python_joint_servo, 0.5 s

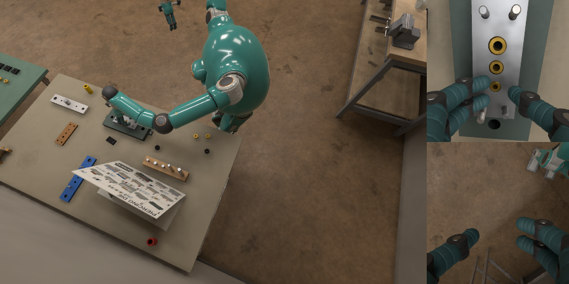R joints 37 126 -17 129 124 -78 -77, 290 -368 1069, 0 0 -100, -34 94 0, 40, tips 0 -29 145, 12 28 146, -12 28 146. L joints 85 40 -59 68 -103 95 -76, 585 162 922, 2 3 -100, -50 -87 -4, 19, tips 0 20 145, 12 -16 146, -12 -16 147. Torso joints 470. Base. Camera 170 826 1983, -3 -40 -92, -99 13 -2
right.servo_j([0.653, 2.200, -0.303, 2.257, 2.157, -1.354, -1.340])
right.gripper.move(0.040)
right.move_thumb(0.000, -0.029, 0.145)
right.move_index(0.012, 0.028, 0.146)
right.move_middle(-0.012, 0.028, 0.146)
left.servo_j([1.488, 0.701, -1.038, 1.189, -1.795, 1.658, -1.334])
left.gripper.move(0.019)
left.move_thumb(0.000, 0.020, 0.145)
left.move_index(0.012, -0.016, 0.146)
left.move_middle(-0.012, -0.016, 0.147)
torso.move(0.470)
base.move(0.000, 0.000, 0.000)

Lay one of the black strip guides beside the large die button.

left.servo_j([1.510, 0.709, -1.031, 1.192, -1.781, 1.682, -1.331])
left.gripper.move(0.017)
left.move_thumb(0.000, 0.018, 0.145)
